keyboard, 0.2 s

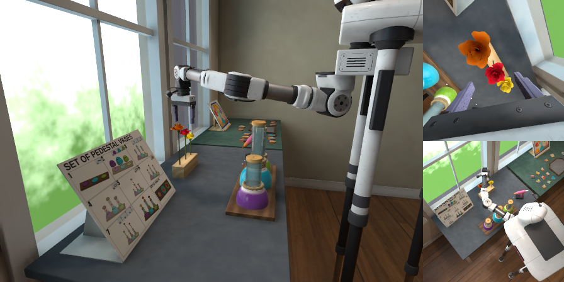R -134 210 1193, -1 100 4, -85 -3 52, 88. Base. Camera 1255, 0 26 97, 100 0 0

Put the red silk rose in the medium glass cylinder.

> a3 f2 w5 k1 q3 l1
